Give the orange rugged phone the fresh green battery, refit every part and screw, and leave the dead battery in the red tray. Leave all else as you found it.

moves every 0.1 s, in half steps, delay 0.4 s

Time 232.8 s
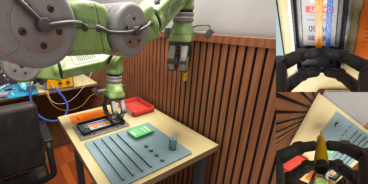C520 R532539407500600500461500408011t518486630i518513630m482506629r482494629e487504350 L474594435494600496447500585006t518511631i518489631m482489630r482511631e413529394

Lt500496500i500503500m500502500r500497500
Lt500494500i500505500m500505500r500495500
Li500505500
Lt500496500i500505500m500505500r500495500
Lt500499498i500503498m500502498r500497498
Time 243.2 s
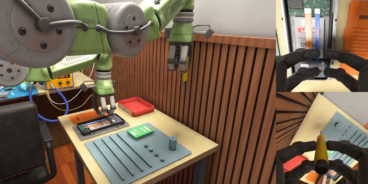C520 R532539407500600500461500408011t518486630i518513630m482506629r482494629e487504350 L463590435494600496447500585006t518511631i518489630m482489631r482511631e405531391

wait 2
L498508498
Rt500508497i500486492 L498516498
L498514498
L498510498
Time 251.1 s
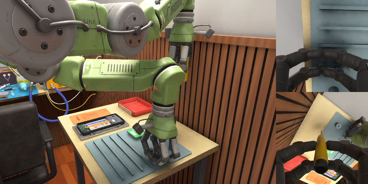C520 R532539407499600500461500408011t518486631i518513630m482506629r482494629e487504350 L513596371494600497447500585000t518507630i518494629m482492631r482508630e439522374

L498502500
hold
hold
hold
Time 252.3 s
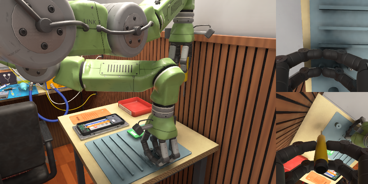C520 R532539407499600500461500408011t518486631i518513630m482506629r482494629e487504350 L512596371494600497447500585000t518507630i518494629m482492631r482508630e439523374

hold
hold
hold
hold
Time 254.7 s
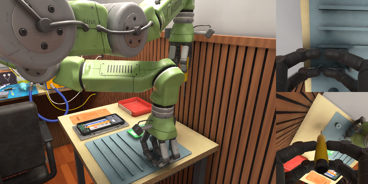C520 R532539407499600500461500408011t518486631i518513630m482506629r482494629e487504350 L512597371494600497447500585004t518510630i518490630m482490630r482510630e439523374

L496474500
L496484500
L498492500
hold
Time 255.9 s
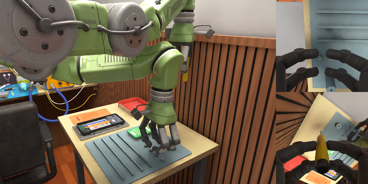C520 R532539407499600500461500408011t518486631i518513631m482506629r482494629e487504350 L511585373496600497449501586013t518515630i518485631m482485630r482514630e437521374

L434498584504532490500
L436496584504530488500
R496498500500504500500 L436496582504530488500
R484504506500522498500 L436496582504532488500
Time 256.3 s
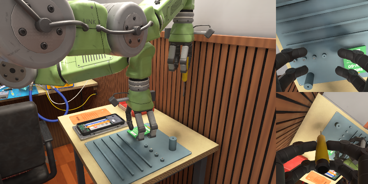C520 R532539407499600500461500408011t518486631i518513631m482506629r482494629e487504350 L498583391504600500469501595054t518535636i518465636m482465636r482535636e422528379

R470510515500546498500 L436498582502532488500t500501500
R457518525500570500500 L436498584500530488500t500501501e458492509
R447522531500588500500 L434496584500530488500e466486511
R445524533500596500500 L436496584500532488500
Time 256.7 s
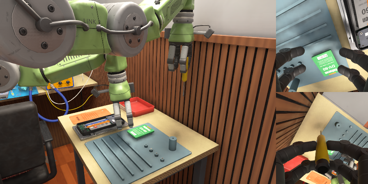C520 R531539407499600500458500409011t518486631i518513631m482506629r482494629e487504350 L485583409513599501491501600059t518537638i518462638m482462638r482538638e407532382

R445526531500600500500 L436496584498532488500
R449524527502600500500 L438496582498530488500
R449526523502600500500 L438496582498530488500
R452526519500600502500 L438496582496532490500
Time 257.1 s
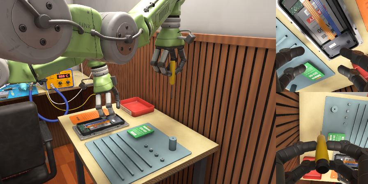C520 R522544413500600500417500444011t518486631i518513631m482506629r482494629e483508353 L472582427522597496515501599060t518538639i518462639m482462638r482538638e397531384

R452526517500600502500 L438496584496532490500
R450524515500600500500 L440496582496532490500
R448524511500602500500 L442494579496530490500
R448524507500602500500 L450494563496524492500
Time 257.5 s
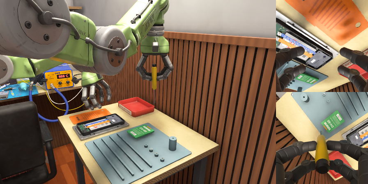C520 R510550420500600500403500522011t518486631i518513631m482506629r482494629e476516356 L457581447530594486540501592060t518538639i518462639m482462638r482538638e395529392

R446526503500600500500 L465496545498518494500
R444524501500600500500 L481498522
R440524498502600502500
R438524498502598502500
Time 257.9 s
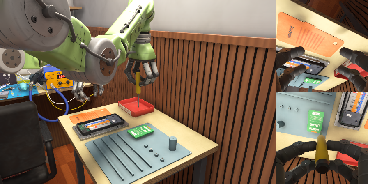C520 R501555423500600500436500577011t518486631i518513631m482506629r482494629e472520357 L446581462533591477556500583060t518538639i518462639m482462638r482538638e395526403

R442524499500592500500
R456526499500568500500
R470530499500544500500
R484532498500522500500
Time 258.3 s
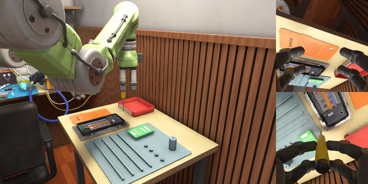C520 R488561424500600500504500600011t518486631i518513631m482506629r482494629e466525355 L443581467534590474561500579060t518538639i518462639m482462638r482538638e395523410

R496530498t500508495i500486492
R500518496
hold
hold
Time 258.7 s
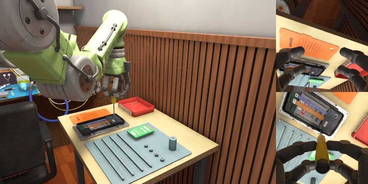C520 R480568424500600500546500589011t518486631i518513631m482506629r482494629e461528353 L443581466534591474561500579060t518538639i518462639m482462638r482538638e395523410

hold
hold
hold
hold
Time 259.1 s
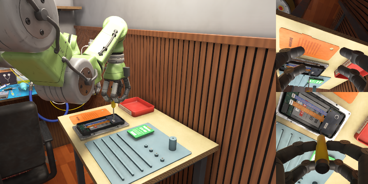C520 R480571424500600500547500588011t518486631i518513631m482506629r482494629e460529352 L443581466534591474561500579060t518538639i518462639m482462638r482538638e395523410

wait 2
R502498496 L500498496
R502498496500502500500
hold
R500498496
hold
R498498496502498500500
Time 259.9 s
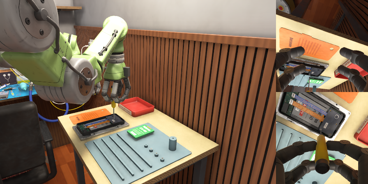C520 R480571424500600500548500588011t518486631i518513631m482506629r482494629e460529352 L443581466534591474561500579060t518538639i518462639m482462638r482538638e395523410

R498502498502492500500
R496504500500488500500
R496504498500490500500
R498504498
R500504496
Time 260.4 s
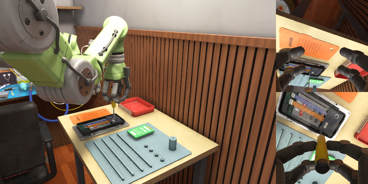C520 R480571424500600500547500588011t518486631i518513631m482506629r482494629e460530352 L443581466534591474561500579060t518538639i518462639m482462638r482538638e395523410

R500504496
R500504496
R500504496
hold
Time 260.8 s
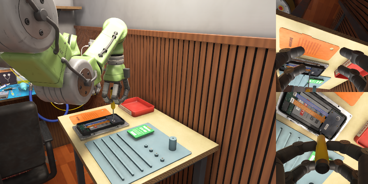C520 R479573424500600500542500591011t518486631i518513631m482506629r482494629e460530352 L443581466534591474561500579060t518538639i518462639m482462638r482538638e395523410

hold
R500500502500476500500
R500500506500448500500
R500500512500422500500
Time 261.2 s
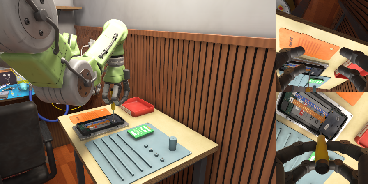C520 R480574424500600500542500591011t518486630i518513630m482506629r482494629e460530352 L443581466534591474561500579060t518538639i518462639m482462638r482538638e395523410

R498500514500404500500
R494500516500392500500
R492498514500392500500t500507497i500488494m500491495r500509495
R488498512500392500500t500506498i500490495m500492496r500508496
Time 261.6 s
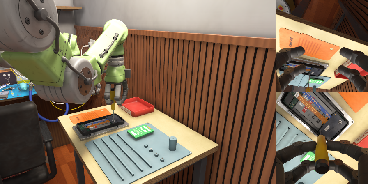C520 R480574426500600500510500600011t518486630i518513630m482506629r482494629e460529353 L443581466534591474561500579060t518538639i518462639m482462638r482538638e395523410

R486498510502392500500t500507497i500489494m500491495r500509495
R484498506502392500500t500506497i500492496m500488493r500512493 L500496496
R482498502500392500500t500505498i500494498m500487493r500513493
R480498497500392500500t500502503i500500505m500498501r500502501
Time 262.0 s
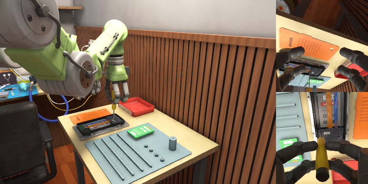C520 R478574429500600500444500583010t518487630i518512630m482506630r482494630e460527355 L443581466534591474561500579060t518538639i518462639m482462638r482538638e395523410

R480496495500392500500t500503503i500500504
R480498491500392500500t500504501
R486498490500408500500t500503498i500496498m500494497r500507497
R494498492500450500500t500506495i500491494m500489493r500511493
